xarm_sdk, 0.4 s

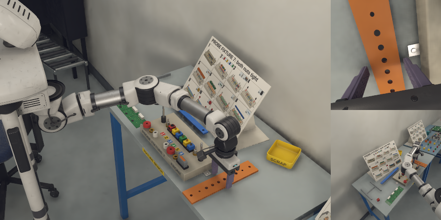R 738 -392 22, 0 0 -100, -17 99 0, 69. Base. Camera 178 -1259 1097, 30 74 -61, 93 -37 0
arm.set_servo_cartesian([737.8, -391.6, 22.4, -179.8, 0.0, -170.3])
arm.set_gripper_position(530)
base.move(0.0, 0.0, 0.0)

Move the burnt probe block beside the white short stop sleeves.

arm.set_servo_cartesian([720.7, -367.0, 101.1, -179.7, 0.1, -153.5])
arm.set_gripper_position(265)
